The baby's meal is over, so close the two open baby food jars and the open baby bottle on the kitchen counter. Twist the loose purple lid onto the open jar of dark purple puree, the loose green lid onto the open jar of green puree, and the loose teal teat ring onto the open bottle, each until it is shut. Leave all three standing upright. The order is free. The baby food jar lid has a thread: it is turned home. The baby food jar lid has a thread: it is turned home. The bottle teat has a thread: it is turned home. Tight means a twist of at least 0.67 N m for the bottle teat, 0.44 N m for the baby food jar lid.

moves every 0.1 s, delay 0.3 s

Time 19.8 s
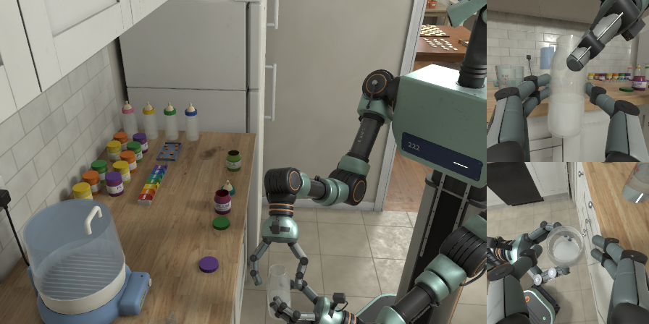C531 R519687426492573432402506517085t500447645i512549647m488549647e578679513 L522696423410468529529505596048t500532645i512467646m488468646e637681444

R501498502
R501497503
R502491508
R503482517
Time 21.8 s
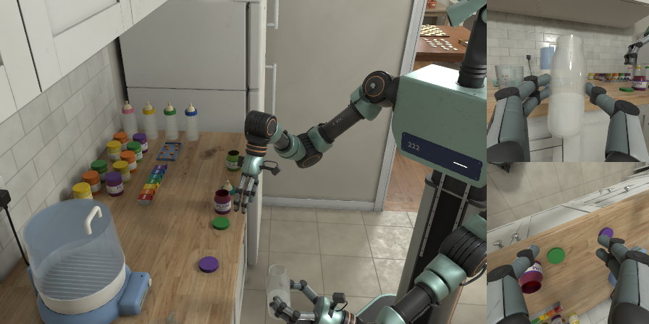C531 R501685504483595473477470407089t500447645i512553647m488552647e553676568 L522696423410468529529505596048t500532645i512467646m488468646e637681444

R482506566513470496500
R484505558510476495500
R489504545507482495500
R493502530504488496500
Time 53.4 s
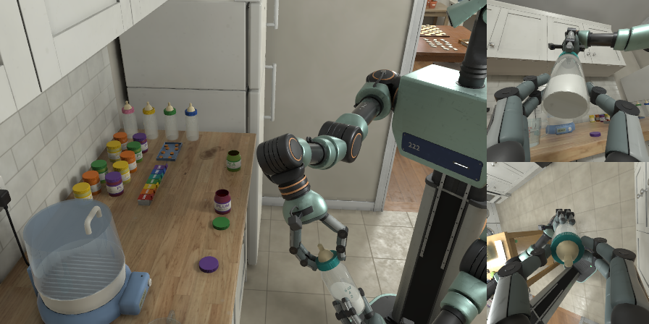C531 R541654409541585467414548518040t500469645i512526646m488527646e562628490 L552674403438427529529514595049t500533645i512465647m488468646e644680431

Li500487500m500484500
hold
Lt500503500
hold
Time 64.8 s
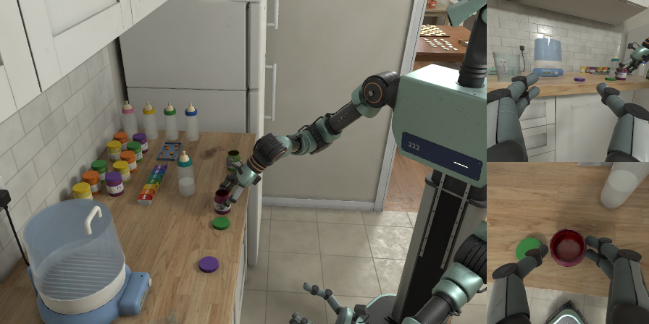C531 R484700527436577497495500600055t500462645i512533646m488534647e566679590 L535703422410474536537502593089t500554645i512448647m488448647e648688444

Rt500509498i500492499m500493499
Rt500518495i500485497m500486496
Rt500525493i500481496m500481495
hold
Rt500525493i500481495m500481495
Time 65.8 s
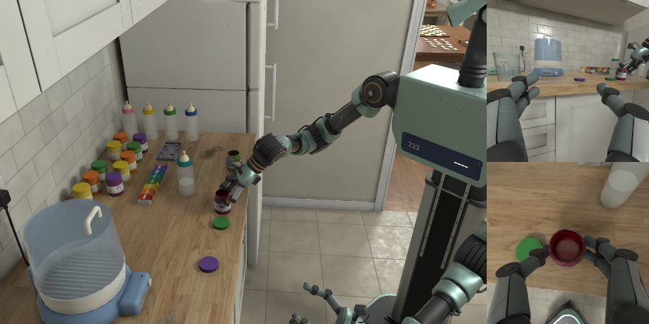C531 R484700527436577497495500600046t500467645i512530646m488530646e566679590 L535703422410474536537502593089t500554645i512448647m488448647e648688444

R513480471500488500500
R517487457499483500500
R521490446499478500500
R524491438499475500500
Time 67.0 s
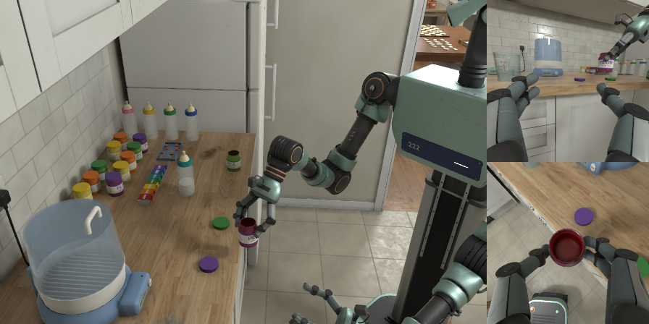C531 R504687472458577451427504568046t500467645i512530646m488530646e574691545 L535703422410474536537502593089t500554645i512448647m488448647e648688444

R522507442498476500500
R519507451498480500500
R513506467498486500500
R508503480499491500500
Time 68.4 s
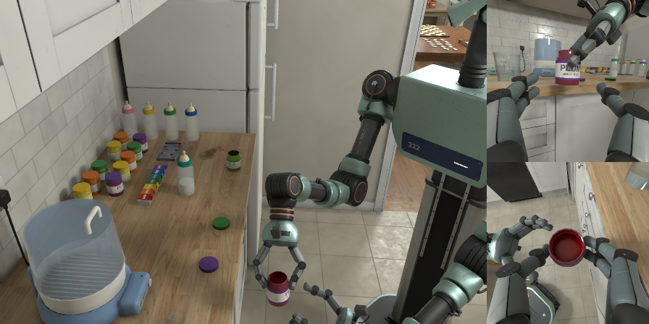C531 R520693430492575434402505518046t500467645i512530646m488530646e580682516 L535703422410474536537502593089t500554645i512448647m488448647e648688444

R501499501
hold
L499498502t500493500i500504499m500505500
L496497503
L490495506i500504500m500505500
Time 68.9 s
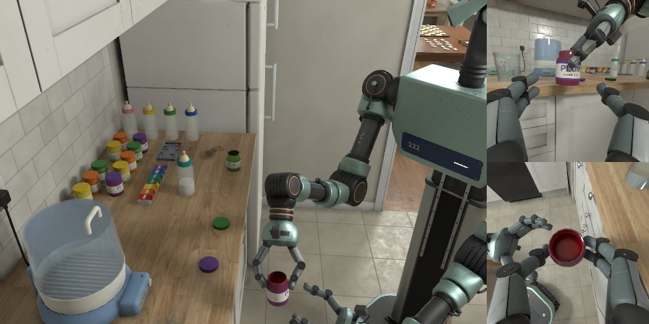C531 R520693430492575434402505518046t500467645i512530646m488530646e579682516 L535703422410474536537502593089t500554645i512448647m488448647e648688444

L483493509i500505500m500505500
L479492511i500506500m500505500
L477492512t500499500i500505500m500505500
L481493510t500498500i500505500m500505500
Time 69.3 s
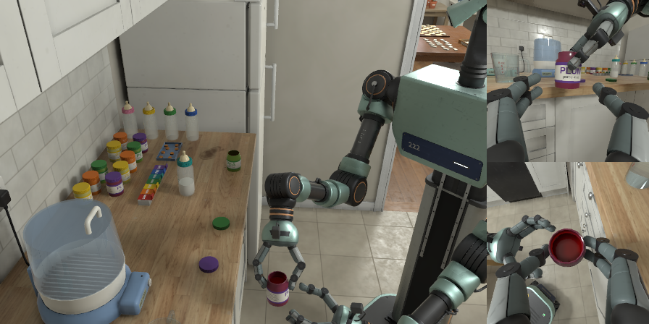C531 R520693430492575434402505518046t500467645i512530646m488530646e579682516 L532702424410474536537502593078t500547645i512452646m488452647e646687444

L487494507t500497500i500505500m500505500
L493496504t500496500i500505500m500505500
Lt500495500i500505500m500505500
Lt500495500i500505500m500505500
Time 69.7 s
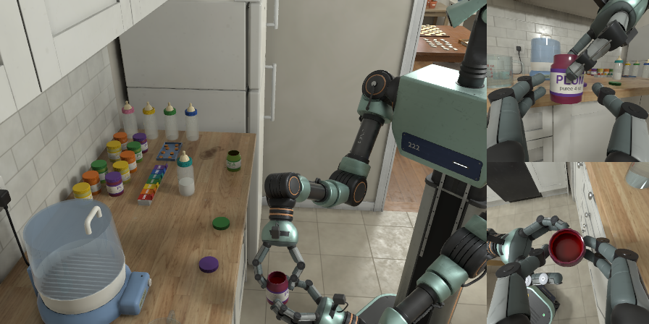C531 R519693430492575434402505518046t500467645i512530646m488530646e579682516 L523700428410474536537502593070t500546645i512458646m488458647e639682444

L502498501t500495500i500505500m500505500
Lt500495500i500505500m500505500
Lt500495500i500505500m500505500
Lt500495500i500499500m500499500
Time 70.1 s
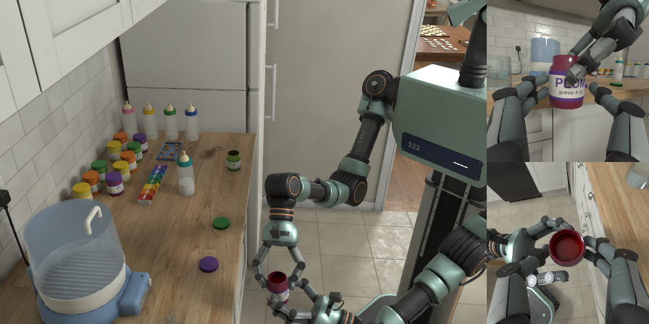C531 R520693430492575434402505518046t500467645i512530646m488530646e579682516 L522699428410474536537502593059t500540645i512464646m488464647e637680444

Lt500495500i500499500m500499500
Lt500495500
Lt500495500
Lt500496499i500505499m500505499
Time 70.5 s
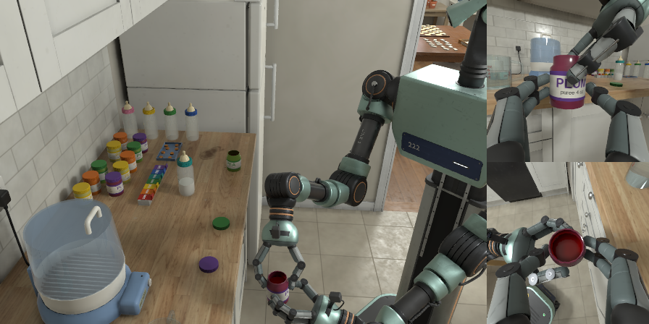C531 R520693430492575434402506518046t500467645i512530646m488530646e579683516 L522699428410474536537502593052t500535645i512466647m488465647e637681444

Lt500488497i500512498m500513498
Lt500479494i500519496m500519496
Lt500477493i500519496m500520496
Lt500476492i500520495m500520495
Rt500512498i500490498m500490498 Lm500520495
Rt500501500i500499500m500499500
Rt500499500i500501500m500502500
Rt500498500i500503500m500503500
Rt500497500i500504500m500504500
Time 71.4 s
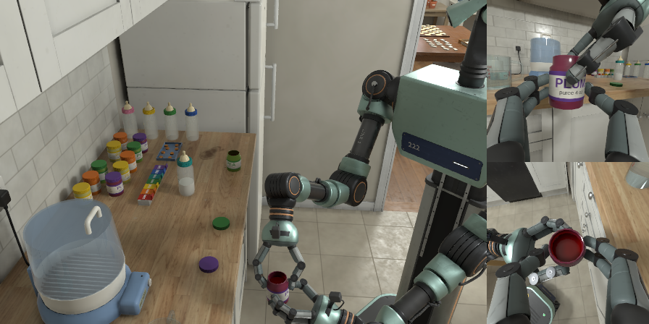C531 R520693430492575434402506518046t500467645i512530646m488530646e579682516 L522699428410474536537502593047t500531645i512467646m488467646e637681444

Rt500493500i500509500m500509500
Rt500485500i500516500m500516500 L501498501
Rt500485500i500517500m500517500
hold
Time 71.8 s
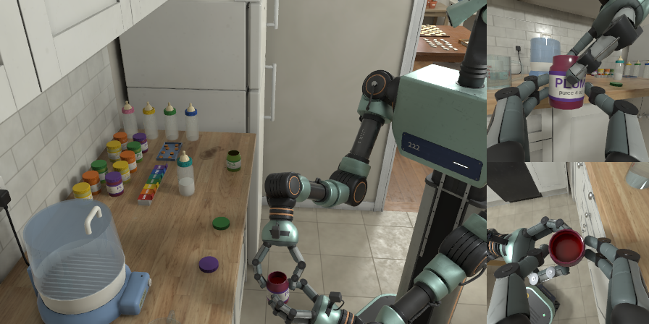C531 R520693430492574434402505518052t500464645i512533647m488533646e579682516 L522699428410474536537502593047t500531645i512467646m488467646e637681444

hold
hold
hold
Rm500501500
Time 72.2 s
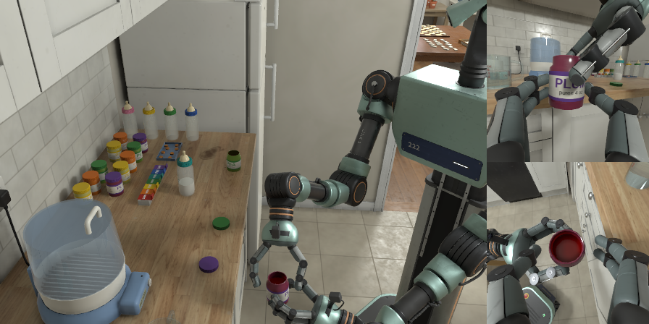C531 R520693430492574434402505518085t500448646i512550647m488550647e579682516 L522699428410474536537502593047t500531645i512467646m488467646e637681444

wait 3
R501498501
R501497503
R502490508
R503481517
R499477524501502501500
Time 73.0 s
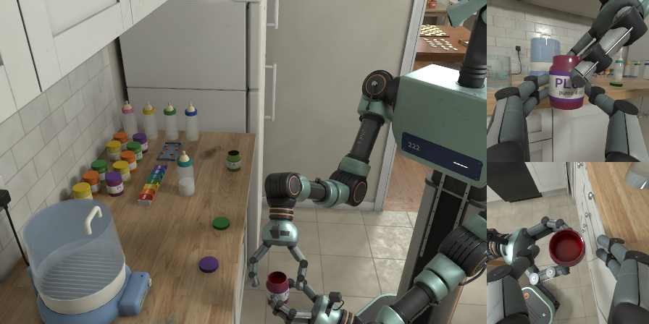C531 R520693430492575434402506518088t500447645i512552647m488552647e579682516 L522699428410474536537502593047t500531645i512467646m488467646e637680444

R491482529502506501500
R479491531504511501500
R466503533506517502500
R455511536507523502500
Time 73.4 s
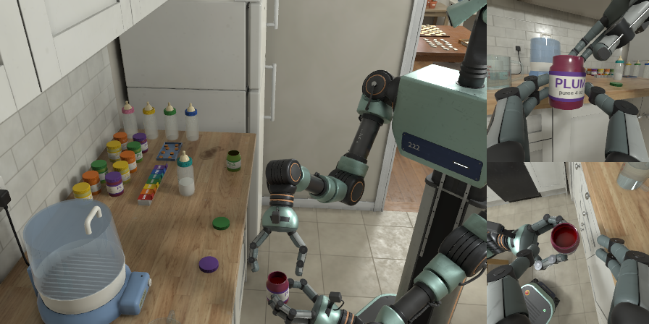C531 R519686438490575435402504520088t500447645i512552647m488552647e578683519 L522699428410474536537502593047t500531645i512467646m488467646e637680444

R449516539507526503500
R449515538507525504500
R454514534507523503500
R463511527505519503500
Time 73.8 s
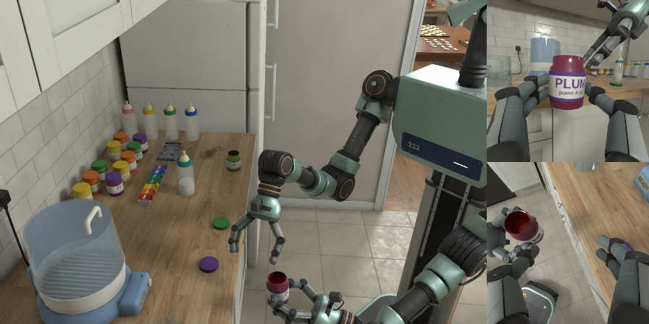C531 R500690454469580449413499550088t500447645i512552647m488552647e570684528 L522699428410474536537502593047t500531645i512467646m488467646e637680444

R476507519504513502500
R488503510502507502500
R497500504
hold
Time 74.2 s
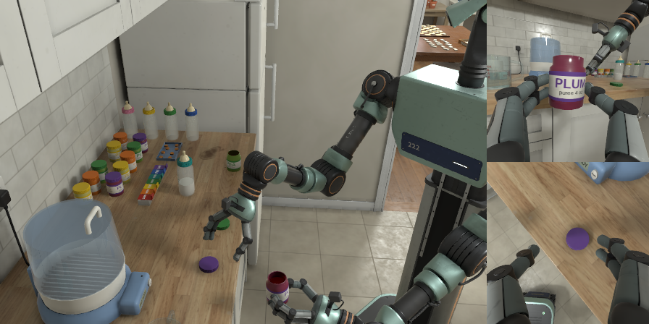C531 R484695466455582464429492570088t500447645i512552647m488552647e566683531 L522699428410474536537502593047t500531645i512467646m488467646e637680444

hold
hold
R501499500
Rt500505500i500496500m500496500
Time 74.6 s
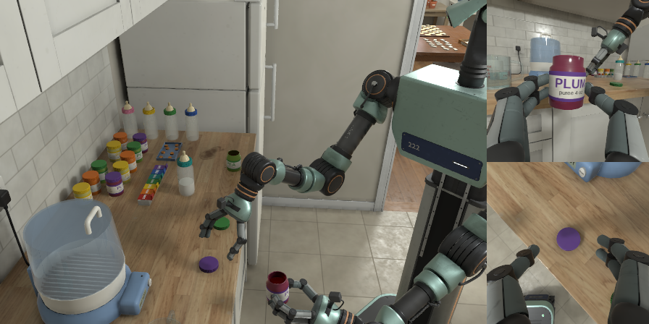C531 R482695467453582467432490572088t500447645i512552647m488552647e565682532 L522699428410474536537502593047t500531645i512467646m488467646e637681444

R499501499i500495500m500495500
R497505498i500495500m500495500
R494512496t500502500i500495500m500495500
R491517494i500495500m500495500
R490520493t500502500i500495500m500495500
R490519494t500503500i500495500m500495500
R493515496t500503500i500495500m500495500
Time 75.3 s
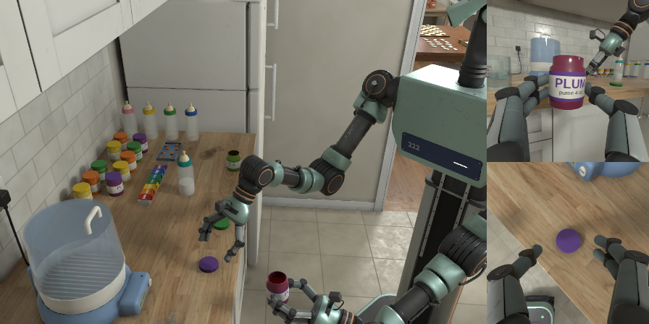C531 R480698466453582467432490572078t500452645i512547647m488547647e565682531 L522699428410474536537502593047t500531645i512467646m488467646e637680444

R496508497t500504500i500495500m500495500
R499502499t500505500i500495500m500495500
Rt500505500i500495500m500495500
Rt500505500i500495500m500495500
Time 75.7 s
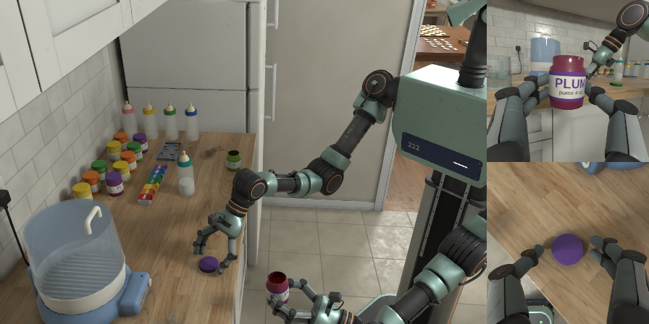C531 R476706464453582467432490572070t500454645i512541647m488541647e564681530 L522699428410474536537502593047t500531645i512467646m488467646e637681444

Rt500505500i500495500m500495500
Rt500505500i500495500m500495500
R501499500t500505500i500495500m500495500
Rt500505500i500495500m500495500
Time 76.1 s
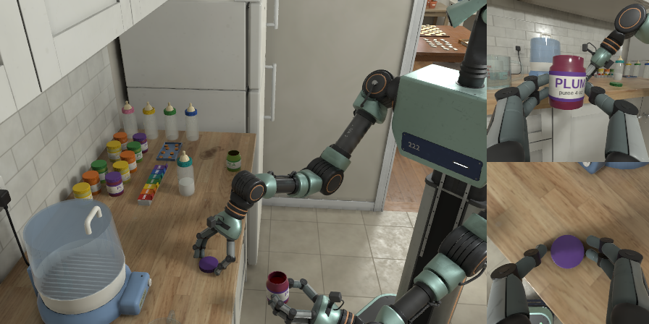C531 R475707463453582467432490572059t500459645i512535647m488535647e564681530 L522699428410474536537502593047t500531645i512467646m488467646e637681444

Rt500505500i500495500m500495500
Rt500499500i500495500m500500499
Rt500499500i500495500
Ri500495500
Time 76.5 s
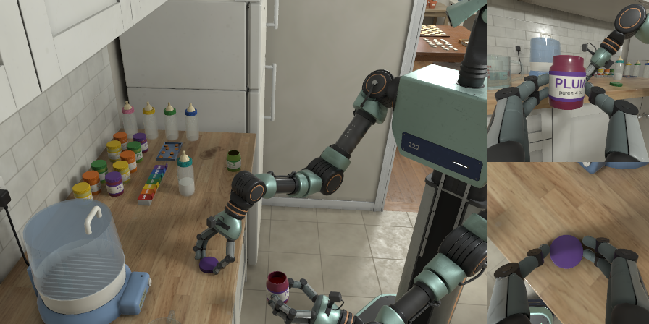C531 R475707463453582467432490572049t500464646i512530647m488531647e564681530 L522699428410474536537502593047t500531645i512467646m488467646e637680444

Ri500495500
Ri500495500m500501501
Ri500495500
Ri500495500
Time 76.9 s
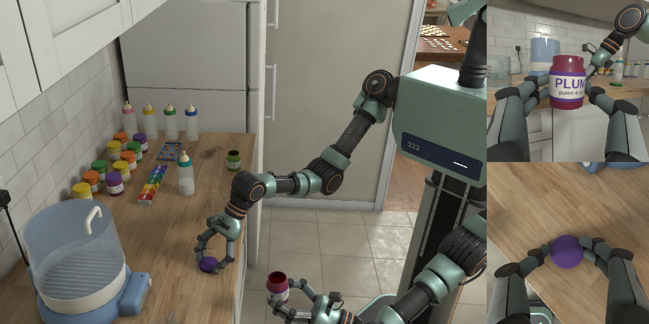C531 R475707463453582467432490572047t500464646i512524647m488531646e564681530 L522699428410474536537502593047t500531645i512467646m488467646e637680444

Ri500495500
Ri500494500
Ri500494500
Ri500494500
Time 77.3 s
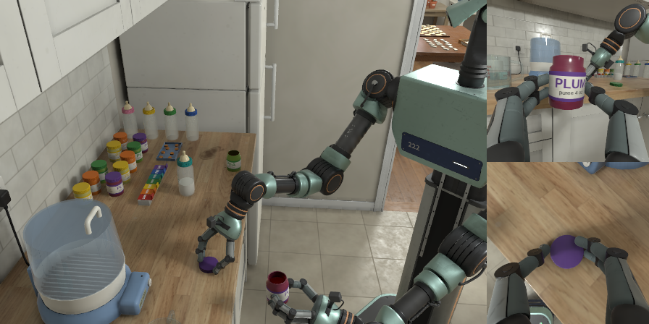C531 R475707463453582467432490572044t500464646i512517647m488533647e564681530 L522699428410474536537502593047t500531645i512467646m488467646e637680444

Ri500494500
Ri500494500
Ri500493500
R504500501i500496499m500499500
R508500503t500505499i500496498m500496499
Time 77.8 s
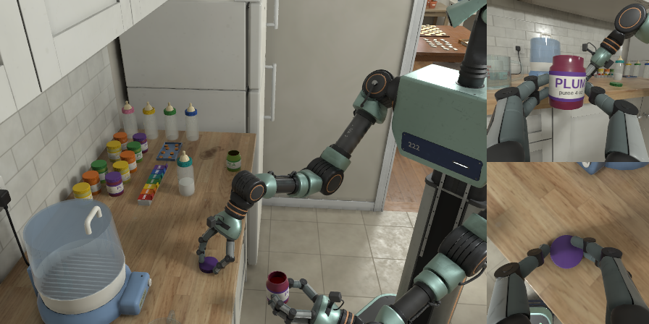C531 R475707463453582467432490572041t500464646i512511647m488533647e564681530 L522699428410474536537502593047t500531645i512467646m488467646e637680444

R514500507t500510498i500494496m500492498
R520500512t500513498i500493497m500490498
R521499514t500507499i500498499m500493499
R517499511t500503500i500501501m500494499
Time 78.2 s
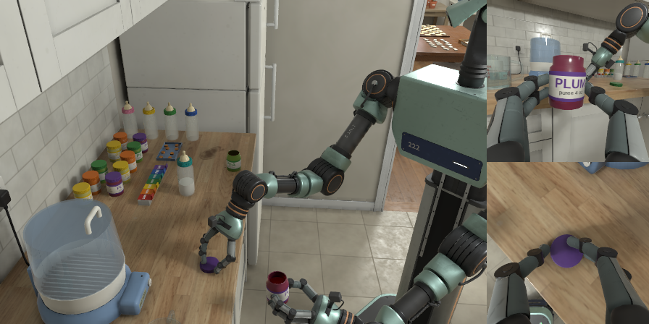C531 R477707464453582467432490572038t500464645i512506646m488532647e565681530 L522699428410474536537502593047t500531645i512467646m488467646e637680444

R510499506t500502500m500493499
R505499502
hold
hold
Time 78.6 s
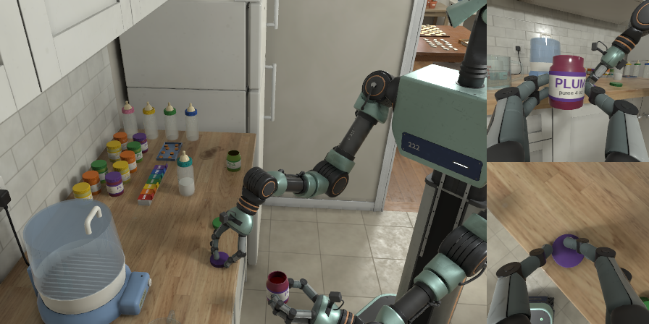C531 R484707468453582467432490572033t500467645i512502644m488532647e570686535 L522699428410474536537502593047t500531645i512467646m488467646e637681444

Rt500504499m500493499
Rt500502500m500496500
Rt500501500m500500501
Rt500498500i500502500m500502500
Rt500497500i500503500m500503500
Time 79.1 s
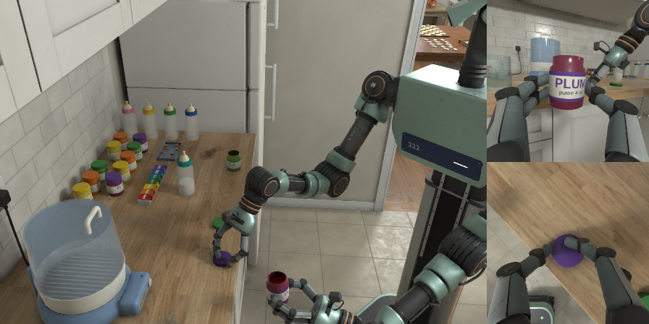C531 R485707469453582467432490572034t500467645i512503645m488532647e571687535 L522699428410474536537502593047t500531645i512467646m488467646e637680444

Rt500496500i500505500m500504499
Rt500492500i500513501m500507500
Rt500482500i500524502m500514500
Rt500473499i500541502m500521500
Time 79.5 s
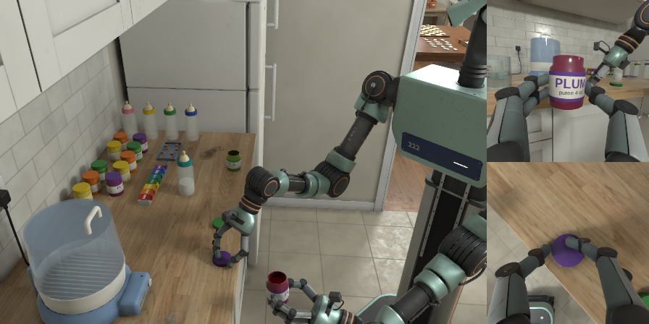C531 R485707469453582467432490572038t500465645i512505645m488535647e571687535 L522699428410474536537502593047t500531645i512467646m488467646e637680444

Rt500474498i500534501m500515500
Rt500477496i500524499m500506499
Rt500494499m500499500
Rt500508501m500498499
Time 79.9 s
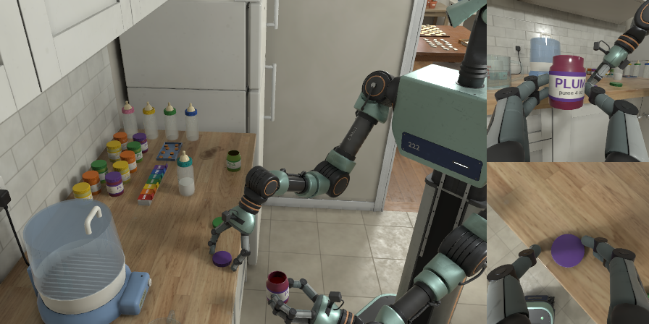C531 R485707469453582467432490572083t500444646i512536648m488552647e570687535 L522699428410474536537502593047t500531645i512467646m488467646e637680444

R501497501t500514502
R501496501t500513502m500499500
R502489501t500507501
R504478502501500500500
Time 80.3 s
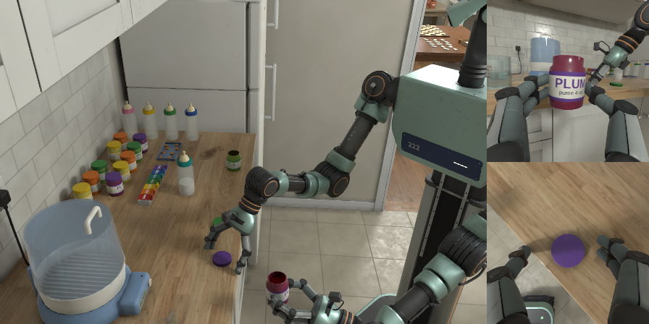C531 R485707469453582467432490572099t500437644i512552647m488553647e571687535 L522699428410474536537502593047t500531645i512467646m488467646e637680444

R504474502504495501500
R503479501508489501500
R502487501514480502500
R500493500520470503500
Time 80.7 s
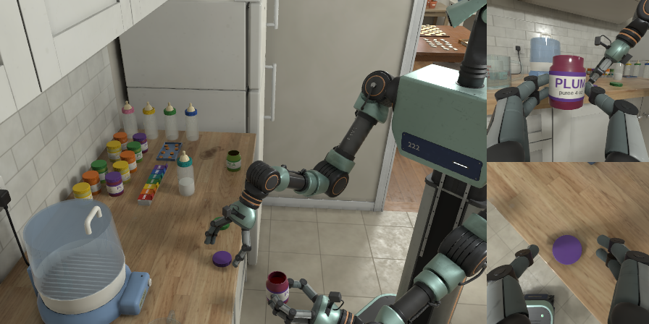C531 R486701469453582467431489572089t500446646i512552647m488553647e570686535 L522699428410474536537502593047t500531645i512467646m488467646e637680444

R499495500524462503500
R500496500525457502500
R500495500524454502500
R500495500523452501500
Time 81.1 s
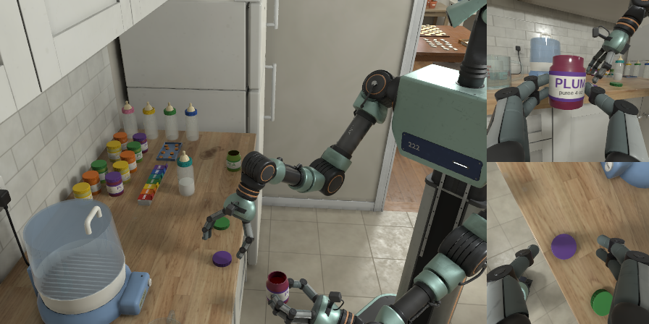C531 R486697469462589473410472533089t500446646i512552647m488553647e563680530 L522699428410474536537502593047t500531645i512467646m488467646e637680444

R500495499521451499500
R500496499519450497500
R499496499517450496500
R499495500515450495500
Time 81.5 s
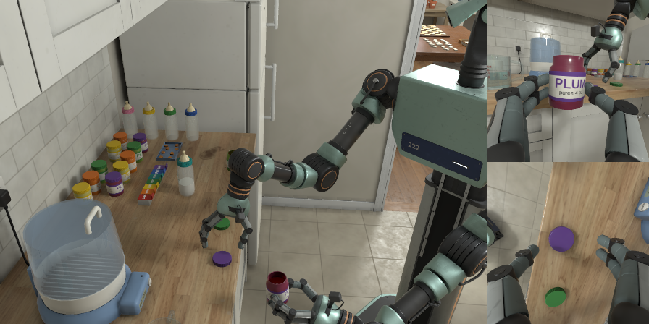C531 R485696470475595482410470468089t500446646i512552647m488552647e558674525 L522699428410474536537502593047t500531645i512467646m488467646e637681444

R500495500512453494500
R501496500509457494500
R501497500506467495500
R501497500504478496500
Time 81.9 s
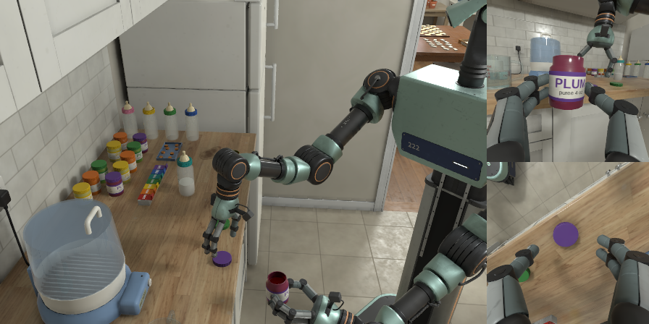C531 R485695469491599493454490412089t500446646i512552647m488552647e552663519 L522699428410474536537502593047t500531645i512467646m488467646e637681444

R501498500502488498500
hold
hold
hold
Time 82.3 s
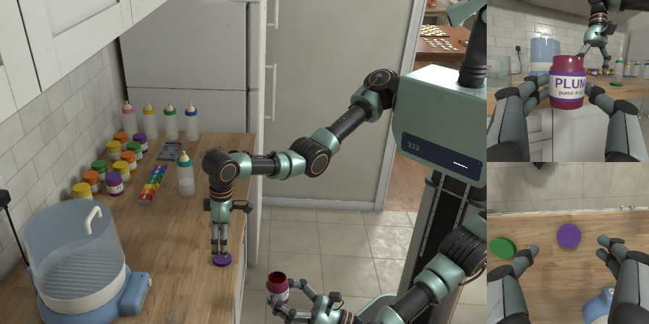C531 R485694469500600500494500400089t500446646i512552647m488552647e548655515 L522699428410474536537502593047t500531645i512467646m488467646e637681444

R502502501500500500500t500503500i500495500m500496500
R502507501
R501514501t500503500i500495500m500496500
R501520501t500503500i500495500m500495500
R501523501t500503500i500495500m500495500
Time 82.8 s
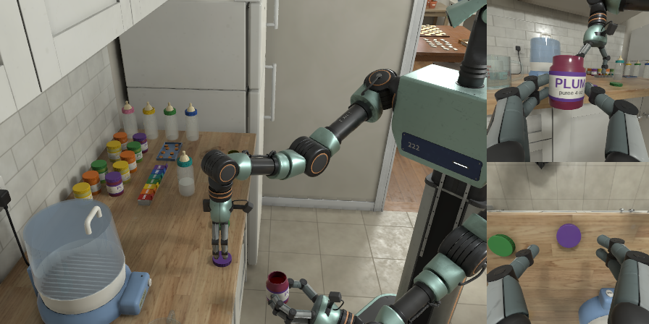C531 R485695469500600500496500400088t500447646i512551647m488552647e548654515 L522699428410474536537502593047t500531645i512467646m488467646e637681444

R501522501t500503500i500495500m500495500
R501517501t500503500i500495500m500495500
R502510501t500504500i500495500m500495500
R502504500i500495500m500495500
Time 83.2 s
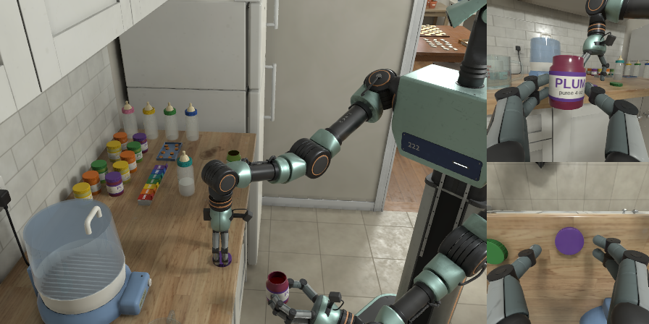C531 R485703469500600500496500400078t500450646i512545646m488546647e549656516 L522699428410474536537502593047t500531645i512467646m488467646e637681444

Rt500504500i500495500m500495500
R502499501t500504500i500495500m500495500
Rt500504500i500495500m500495500
Rt500505500i500495500m500495500
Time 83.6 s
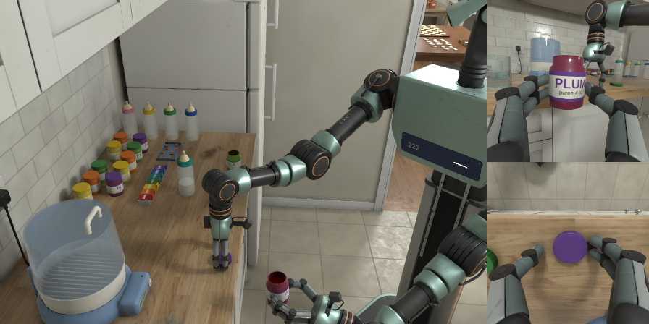C531 R485708469500600500496500400069t500454646i512539646m488541647e549657516 L522699428410474536537502593047t500531645i512467646m488467646e637681444

Rt500505500i500495500m500495500
Rt500505500i500495500m500495500
Rt500505500i500495500m500495500
Rt500505500i500495500m500495500
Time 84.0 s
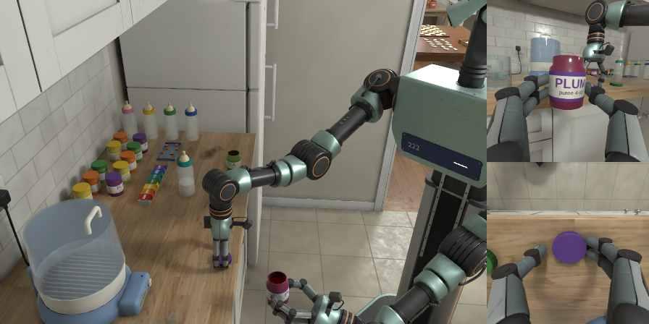C531 R485708469500600500496500400059t500459646i512534647m488536647e549657516 L522699428410474536537502593047t500531645i512467646m488467646e637681444

Rt500505500i500495500m500495500
Rt500500499i500500499m500495500
Rt500505499i500496499m500497499
Rt500515497i500489498m500490498
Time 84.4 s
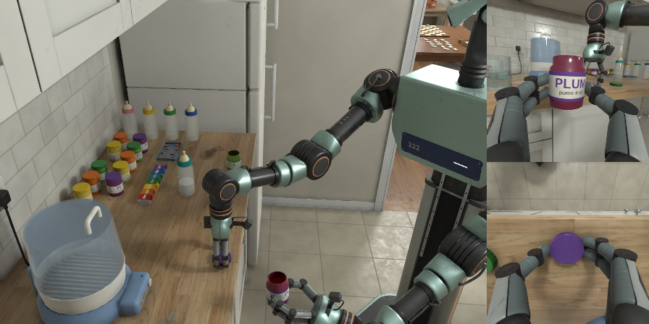C531 R485708469500600500496500400049t500464646i512529647m488532647e549657516 L522699428410474536537502593047t500531645i512467646m488467646e637681444

Rt500524494i500483496m500484496
Rt500525493i500481495m500482495
Rt500525492i500480494m500480494
R501498501
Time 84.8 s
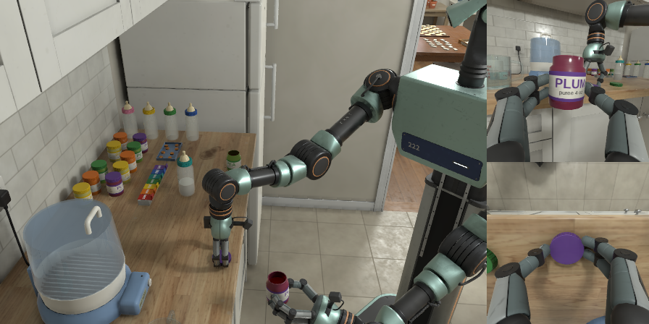C531 R485708469500600500496500400046t500466645i512528646m488530647e549657516 L522699428410474536537502593047t500531645i512467646m488467646e637681444

R501492501
R502485500500499500500
R504478497500495500500
R507474494499490500500
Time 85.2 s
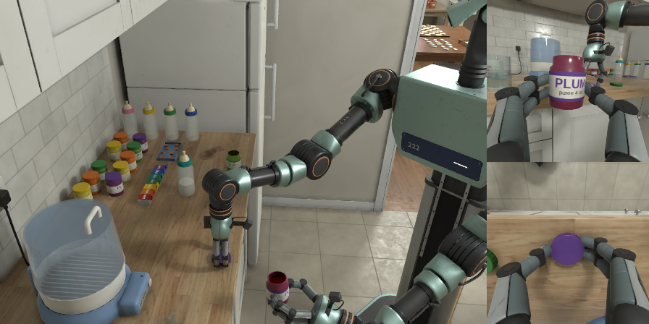C531 R485708469500600500496500400044t500467645i512527646m488530646e549657516 L522699428410474536537502593047t500531645i512467646m488467646e637681444

R513474488498479499500
R518476481497468498500
R523476474496456498500
R526475471494450498500
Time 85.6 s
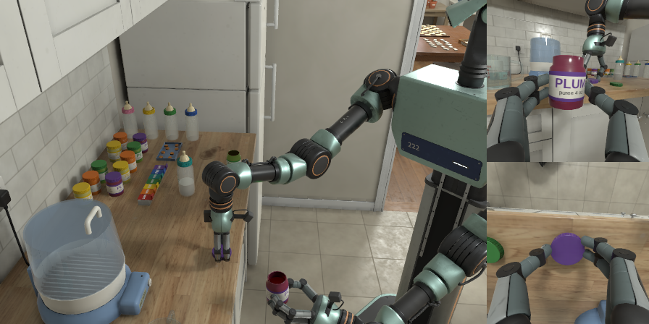C531 R486701468500600499504499400044t500467645i512527646m488530646e549656515 L522699428410474536537502593047t500531645i512467646m488467646e637681444

R528476469493447498500
R528477469493446499500
R528481468492445499500
R527484469491446499500
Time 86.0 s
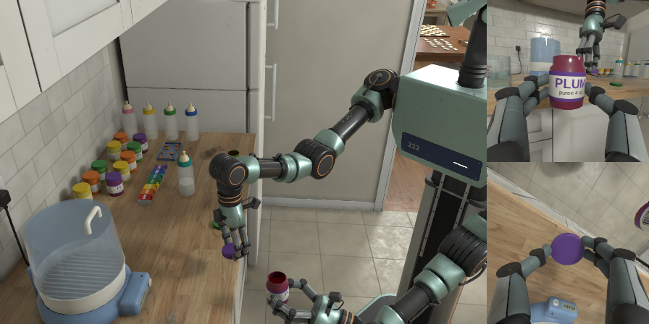C531 R494691458505600495558493419044t500467645i512527646m488530646e551653510 L522699428410474536537502593047t500531645i512467646m488467646e637681444

R527487469490446500500
R527490469490447501500
R525493473490453501500
R521494477491461500500
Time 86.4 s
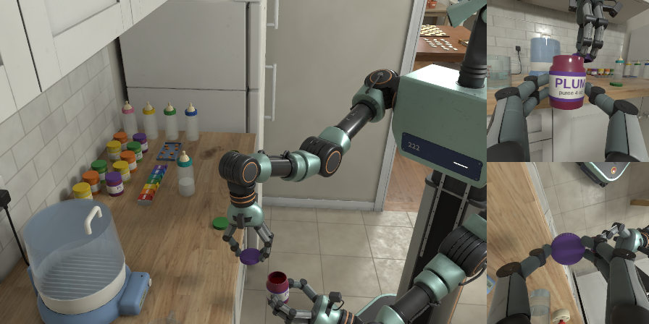C531 R507682443514598490599485494044t500467645i512527646m488530646e555645501 L522699428410474536537502593047t500531645i512467646m488467646e637681444

R515497485493472500500
R510498491495483500500
R506499497498492500500
hold
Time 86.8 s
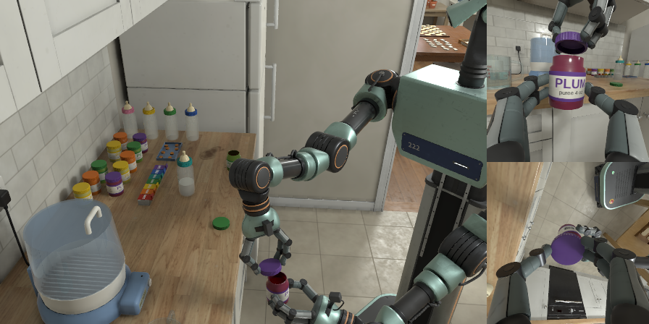C531 R515680432520597488585488551044t500467645i512527646m488530646e557639497 L522699428410474536537502593047t500531645i512467646m488467646e637681444

hold
hold
hold
hold
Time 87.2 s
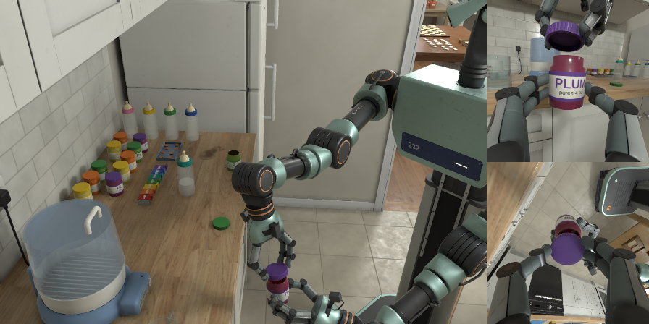C531 R517680429522597488576491564044t500467645i512527646m488530646e557636496 L522699428410474536537502593047t500531645i512467646m488467646e637681444

R502499503
R502499504
hold
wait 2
R503503502499499501500
